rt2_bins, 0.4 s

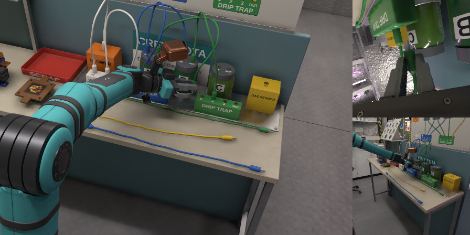R 891 22 119, 71 -65 -26, 68 73 0, 14. Camera -41 -331 860, 69 29 -67, 45 -89 7

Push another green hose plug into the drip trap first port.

0 144 114 120 127 128 127 254
